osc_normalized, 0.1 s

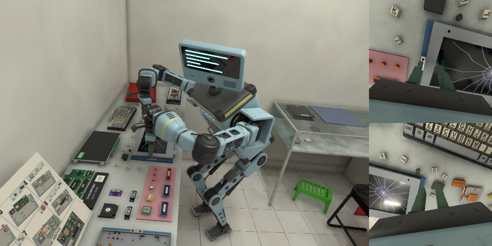R 462 -262 76, 1 0 -100, 2 -100 0, 24. L 531 70 45, 0 0 -100, -47 -88 0, 38. Base. Camera 862 983 742, -42 -77 -48, -89 44 9

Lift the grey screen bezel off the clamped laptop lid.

[-0.020, -0.013, -0.002, 0.000, -0.002, 0.060, 0.57, -0.004, -0.001, -0.037, 0.000, 0.000, 0.000, 0.32, 0.000, 0.000, 0.000]
